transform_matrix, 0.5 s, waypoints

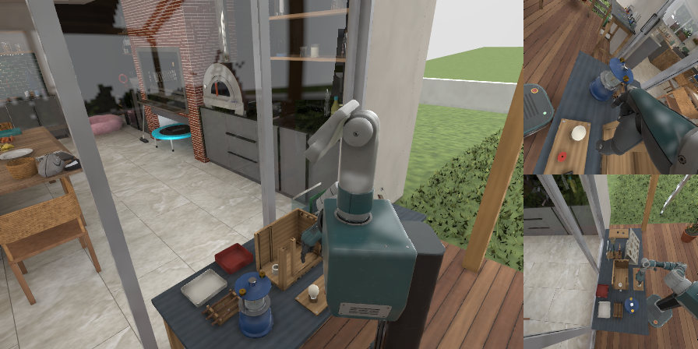R 119 -358 999, 1 -1 -100, 87 50 0, 47, tips 15 5 124, 16 90 125, 6 44 74, -10 40 66, -21 39 60. Base. Camera 159 577 1803, 14 -89 -43, -99 -13 -5
matrix: -0.501 0.865 0.007 0.119 0.865 0.501 -0.006 -0.358 -0.009 0.003 -1.000 0.999; gripper: 0.047; thumb: 0.015 0.005 0.124; index: 0.016 0.090 0.125; middle: 0.006 0.044 0.074; ring: -0.010 0.040 0.066; little: -0.021 0.039 0.060
base: 0.000 0.000 0.000

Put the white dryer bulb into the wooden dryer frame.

matrix: -0.495 0.869 0.016 0.119 0.869 0.495 -0.009 -0.360 -0.015 0.010 -1.000 0.885; gripper: 0.044; thumb: 0.015 0.007 0.124; index: 0.016 0.087 0.125; middle: 0.006 0.044 0.075; ring: -0.010 0.041 0.066; little: -0.021 0.039 0.059
